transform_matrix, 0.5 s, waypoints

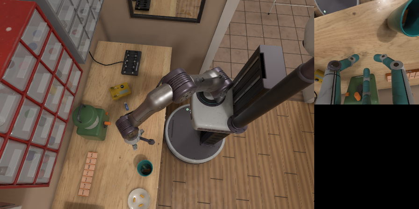R 398 265 119, 0 0 -100, 68 73 0, 36, tips 0 -25 123, 21 12 123, -21 12 123. Camera 272 428 996, 5 -37 -93, -99 -11 0
matrix: -0.734 0.679 0.002 0.398 0.679 0.734 0.000 0.265 -0.002 0.001 -1.000 0.119; gripper: 0.036; thumb: 0.000 -0.025 0.123; index: 0.021 0.012 0.123; middle: -0.021 0.012 0.123

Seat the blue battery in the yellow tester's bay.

matrix: -0.476 0.879 -0.006 0.491 0.879 0.476 -0.004 0.089 -0.001 -0.007 -1.000 0.072
